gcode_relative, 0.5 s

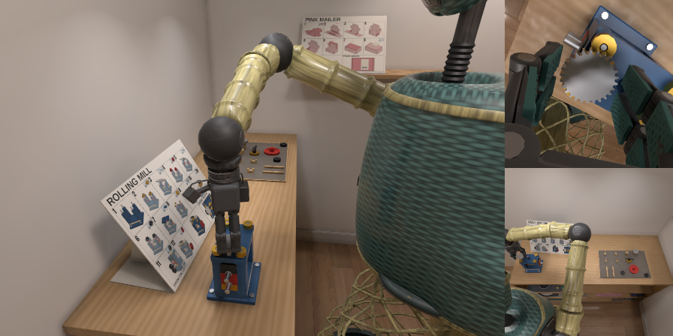R 387 371 201, 0 0 -100, 66 -75 0, 58. Base. Camera 43 771 624, 51 -74 -44, -83 -56 -1

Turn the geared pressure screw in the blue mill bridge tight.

G91 G1 X-0.2 Y-0.5 Z-0.3 A0.1 B0.0 C57.0 S58.3
